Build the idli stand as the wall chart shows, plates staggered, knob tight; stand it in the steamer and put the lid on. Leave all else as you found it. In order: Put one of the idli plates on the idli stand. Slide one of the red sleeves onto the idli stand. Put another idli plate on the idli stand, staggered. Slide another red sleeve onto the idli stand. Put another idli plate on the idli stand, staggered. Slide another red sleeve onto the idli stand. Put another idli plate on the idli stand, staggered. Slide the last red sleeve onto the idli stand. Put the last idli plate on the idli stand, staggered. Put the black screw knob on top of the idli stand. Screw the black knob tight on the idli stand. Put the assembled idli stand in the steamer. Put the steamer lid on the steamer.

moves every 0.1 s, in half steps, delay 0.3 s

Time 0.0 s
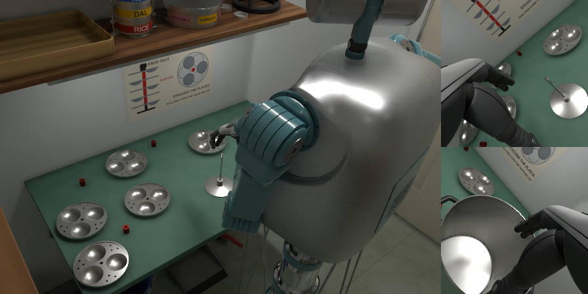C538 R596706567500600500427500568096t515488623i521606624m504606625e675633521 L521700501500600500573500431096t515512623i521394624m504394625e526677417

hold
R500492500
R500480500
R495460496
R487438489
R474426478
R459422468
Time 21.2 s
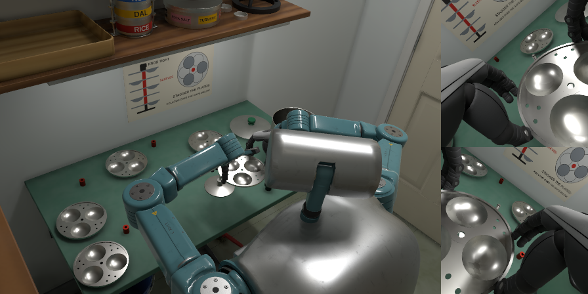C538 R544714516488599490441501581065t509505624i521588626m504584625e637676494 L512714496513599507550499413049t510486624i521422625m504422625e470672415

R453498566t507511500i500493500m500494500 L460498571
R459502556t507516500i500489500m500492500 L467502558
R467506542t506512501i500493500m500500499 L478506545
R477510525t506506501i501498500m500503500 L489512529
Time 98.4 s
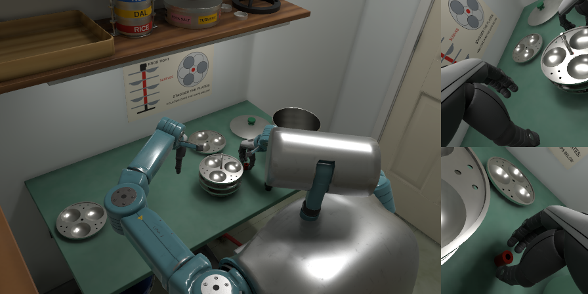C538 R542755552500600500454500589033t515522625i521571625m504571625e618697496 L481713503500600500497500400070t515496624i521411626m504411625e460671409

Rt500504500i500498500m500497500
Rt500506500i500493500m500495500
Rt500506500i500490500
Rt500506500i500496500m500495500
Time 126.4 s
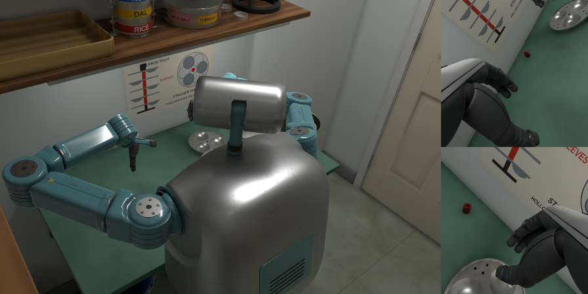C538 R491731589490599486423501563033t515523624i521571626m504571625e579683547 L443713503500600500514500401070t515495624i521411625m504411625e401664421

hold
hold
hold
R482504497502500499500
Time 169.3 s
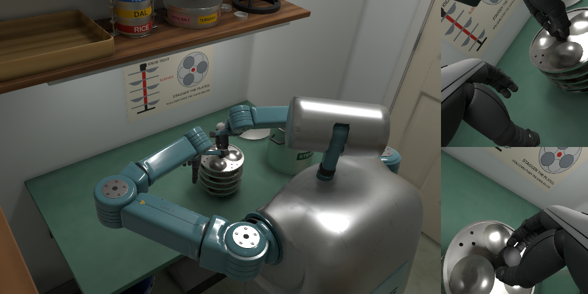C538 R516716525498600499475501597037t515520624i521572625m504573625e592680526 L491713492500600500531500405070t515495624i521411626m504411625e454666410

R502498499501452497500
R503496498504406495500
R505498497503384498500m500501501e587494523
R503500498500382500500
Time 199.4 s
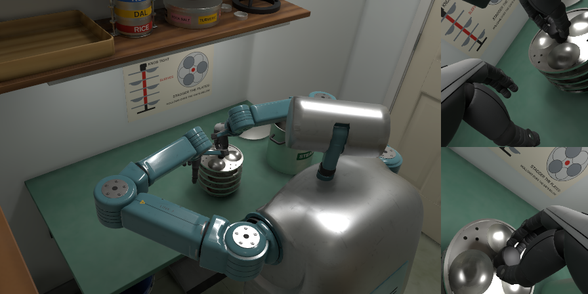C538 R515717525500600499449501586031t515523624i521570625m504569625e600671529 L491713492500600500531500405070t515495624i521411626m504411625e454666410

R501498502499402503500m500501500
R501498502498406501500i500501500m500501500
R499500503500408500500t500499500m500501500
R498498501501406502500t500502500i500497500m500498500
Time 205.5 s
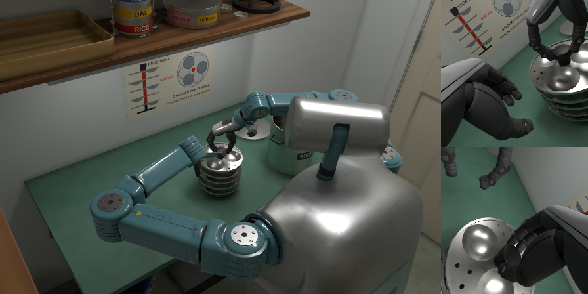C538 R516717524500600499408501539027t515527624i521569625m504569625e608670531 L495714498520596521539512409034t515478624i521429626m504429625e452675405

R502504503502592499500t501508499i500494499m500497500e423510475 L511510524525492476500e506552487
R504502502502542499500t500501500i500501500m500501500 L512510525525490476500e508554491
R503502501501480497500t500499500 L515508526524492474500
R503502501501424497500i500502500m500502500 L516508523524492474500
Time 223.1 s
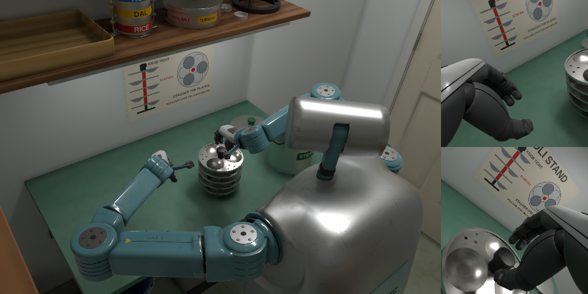C538 R516714523484594530457466584045t515517624i521577625m504577625e595664527 L472714486525592529546515413034t515478624i521429626m504429625e449672380

L440496452475506524500
L445496456476504523500
L456498468482504517500
L472498479488502511500
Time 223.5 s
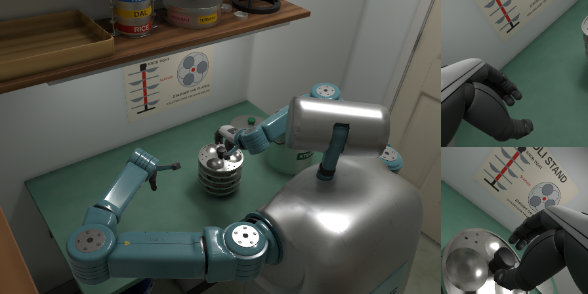C538 R516714523484594530457466584045t515517624i521577625m504577625e595664528 L458713474510599510541505409034t515478624i521429626m504429625e449668375

L485498490492500507500
hold
L500500500
hold
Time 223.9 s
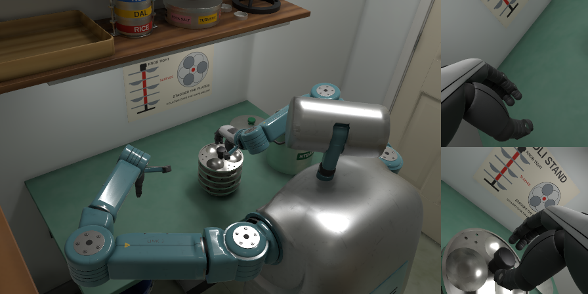C538 R516714523484594530457466584045t515517624i521577625m504577625e595664528 L451713469500600500539500408034t515478624i521429626m504429625e449667374

hold
R498506501
R498512504
R498516504
R496518505
R498514504
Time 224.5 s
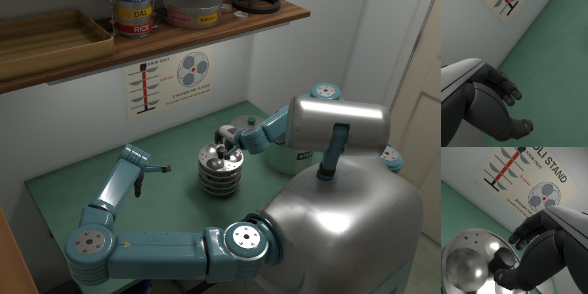C538 R516715524485594530457466584045t515517624i521577625m504577625e595665527 L451713469500600500539500408034t515478624i521429626m504429625e449667374

R499508503
R498504501503500501500
hold
R500500500500500500500
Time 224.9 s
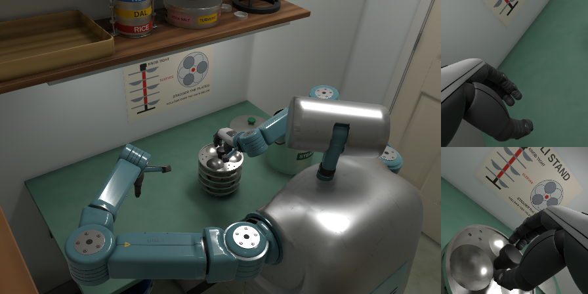C538 R516718524485594530457466584045t515517624i521577625m504577625e595666528 L451713469500600500539500408034t515478624i521429626m504429625e449667374

hold
Rt500505500i500495500m500495500
hold
Rm500495500
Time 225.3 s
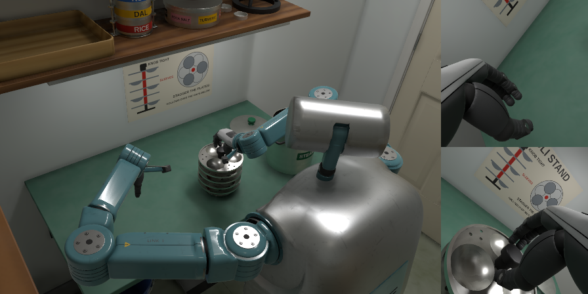C538 R515718525484594531457466583045t515517624i521577625m504577625e595667527 L451713469500600500539500408034t515478624i521429626m504429625e449667374

Rt500503500i500496500m500495500
Rt500503500i500496500m500495500
Ri500496500m500495500
Rt500503500i500495500m500497500
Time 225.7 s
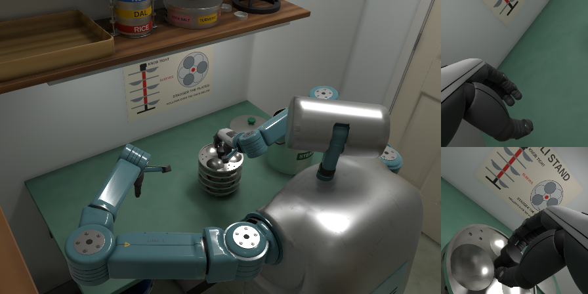C538 R516718525484594531457466583036t515521624i521572625m504572625e595666527 L451713469500600500539500408034t515478624i521429626m504429625e449667374

Rt500503500i500501500m500500499
Rt500503500
Rt500505499i500495499m500496499
Rt501519495i499484496m500490498
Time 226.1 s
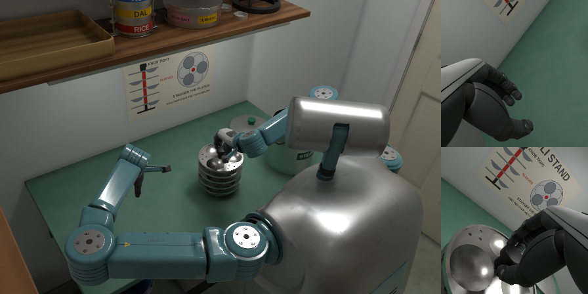C538 R515718525484594531457466583030t515525624i521570625m504570625e595666527 L451713469500600500539500408034t515478624i521429626m504429625e449667374

Rt503532488i499475492m500485495
Rt504536485i499474490m501485494
Rt504536484m501485494
hold
Rt503533487i499477492m500486495
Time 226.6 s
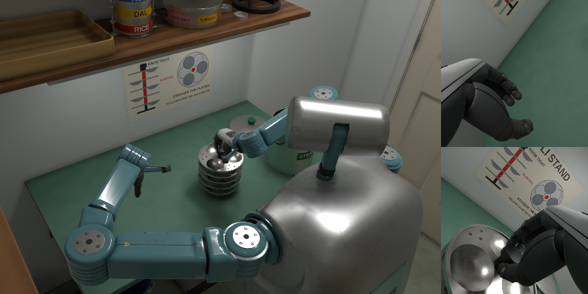C538 R515718525484594531457465583024t515527624i521567625m504567625e595667527 L451713469500600500539500408034t515478624i521429626m504429625e449667374

Rt502525491i499481494m500489496
Ri499482494
hold
R501496497
hold
Rt503527491i498481494m501488496
Rt503530488i498478492m501487495
Rt504534486i499476491m501486495
Rt504536484i499475490m501485494
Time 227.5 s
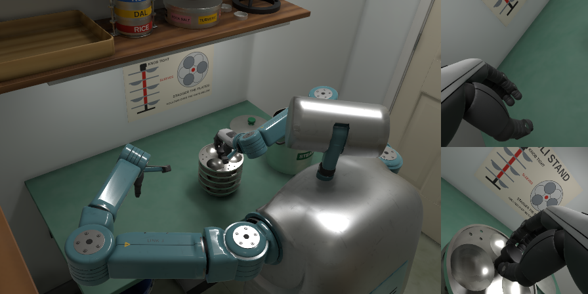C538 R516718525484594531457465583024t515527624i521567625m503567625e595667527 L451713469500600500539500408034t515478624i521429626m504429625e449667374

L503500501
R499490498 L514500508500502500500
R502482499 L531496517500504500500e499490522
R508466502 L553492532500508500500
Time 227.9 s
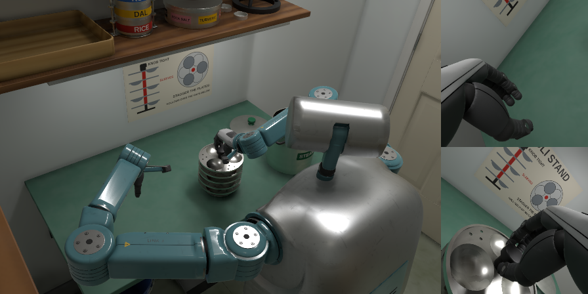C538 R515718524484594531457465583024t516527624i520566625m503566625e595667527 L451713469500600500539500408034t515478624i521429626m504429625e449667374

R517450509500504500500 L573490546500510500500
R532434519500506500500e534460506 L586490552500512500500
R544420525500508500500e549456509 L587490551500512500500
R555414531500510500500t502535485e561456509 L587488551503512501500
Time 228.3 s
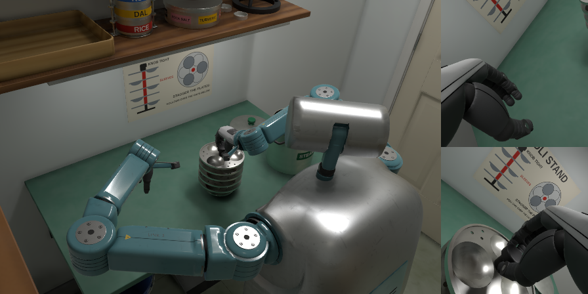C538 R517713525485594531458465584023t516528623i519567625m503566625e597664528 L461711476500600500534500406034t515478624i521429626m504429625e449665382

R557416532500510500500e560458504 L588488553502512499500
R556416533500510500500e564460502 L587488554500512500500
R557416534500510500500e561460497 L587488554500512500500
R558418533500510500500 L588490553500512500500
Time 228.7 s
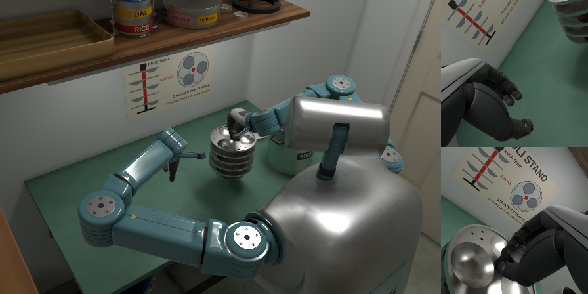C538 R528696532486594532464465586023t516528623i519567625m503566625e608655530 L480709487500600500525500403034t515478624i521429626m504429625e451663399

R558418533500510500500t501535485 L587490551500512500500
R558418533499510498500 L586490552502512499500e540488574
R558420533499510498500 L588488553502512499500e546486573
R562432536500510500500 L588488553500512500500e554488573
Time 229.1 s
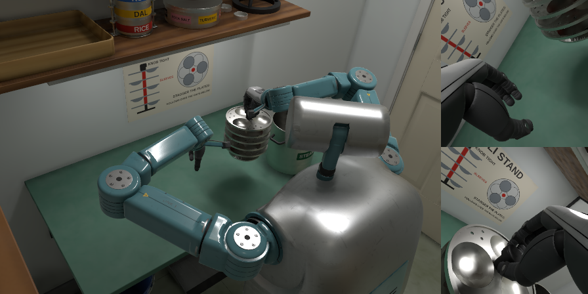C538 R540680539488594533470465589023t516528623i519567625m503566625e622648529 L499707499500600499517499401034t515478624i521429626m504429625e458661417

R570448541500510500500 L586490552500512500500e555494568
R577470546500510500500 L586490552502512499500e560494565
R584484549502510499500 L588490553502512499500
R587492551502510499500 L588488553503512501500
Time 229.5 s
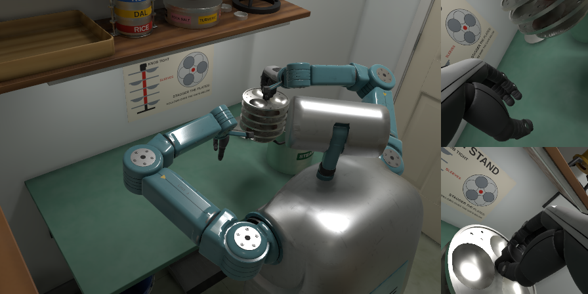C538 R554666548491594533476466591023t515528623i519567625m503566625e634645526 L518705511500600499508499400034t515478624i521429626m504429625e469658433

R587494551500510500500e574528480 L587490551503512501500
R584496549500510500500e565522476 L583490552500512500500
R579496545500510500500e556522477 L578490547500512500500
R561496534500506500500t501534485e542518480 L562492536502508499500
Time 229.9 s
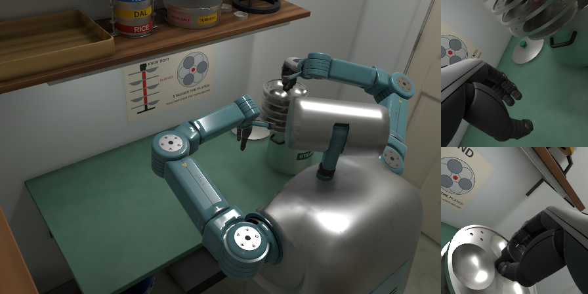C538 R573665559494594534483466592023t515528623i519567625m503566625e650651523 L537702522500600500499500400034t515478624i521429626m504429625e485657446

R541494523500504500500 L539494524502506499500
R518492508 L518496511
hold
R499494498
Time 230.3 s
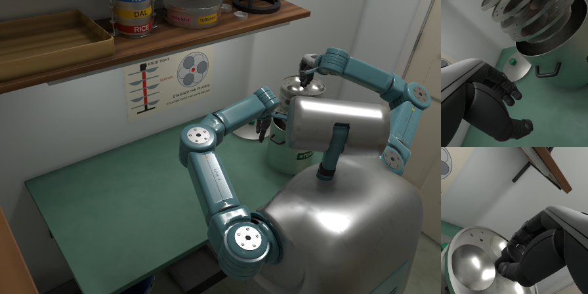C538 R587665567495594534488466593023t514528623i519566625m503566625e660655519 L551701531500600499492499400034t515478624i521429626m504429625e499658453

hold
hold
hold
hold
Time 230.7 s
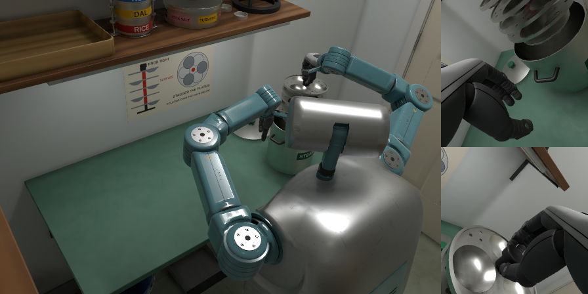C538 R587665567495594534488466593023t513528623i519566625m503566626e660656518 L551701531500600500491500400034t515478624i521429626m504429625e499658453

hold
hold
hold
hold
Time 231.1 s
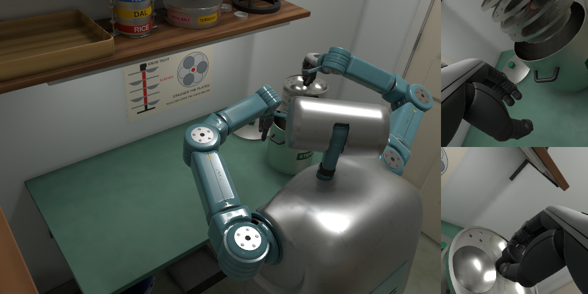C538 R587665567495594534488466593023t513528623i519566625m503567626e660656518 L551701531500600500491500400034t515478624i521429626m504429625e499658453

hold
R497500499504500500500
R495508499510500501500
R495522499508500502500
